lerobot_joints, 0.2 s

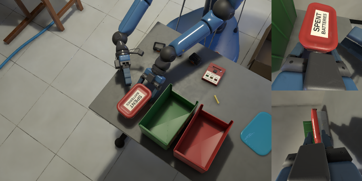R joints -2 31 45 88 -43 -17, 747 -40 70, 68 70 -20, -2 -26 -97, 34. L joints -19 25 60 -23 -31 27, 741 40 22, 83 -7 -55, -8 -100 0, 77. Torso joints 577. Camera 1098 399 1249, -26 -30 -92, -59 80 -9
{"right_j1.pos": -2.1, "right_j2.pos": 30.7, "right_j3.pos": 45.4, "right_j4.pos": 87.7, "right_j5.pos": -42.9, "right_j6.pos": -17.4, "right_grip.pos": 36, "left_j1.pos": -18.6, "left_j2.pos": 25.2, "left_j3.pos": 60.0, "left_j4.pos": -22.7, "left_j5.pos": -31.2, "left_j6.pos": 27.2, "left_grip.pos": 82, "t1.pos": 577.3}

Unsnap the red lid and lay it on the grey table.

{"right_j1.pos": -2.1, "right_j2.pos": 30.7, "right_j3.pos": 45.3, "right_j4.pos": 87.8, "right_j5.pos": -42.9, "right_j6.pos": -17.4, "right_grip.pos": 36, "left_j1.pos": -18.6, "left_j2.pos": 25.2, "left_j3.pos": 59.8, "left_j4.pos": -22.8, "left_j5.pos": -31.0, "left_j6.pos": 27.3, "left_grip.pos": 71, "t1.pos": 577.3}
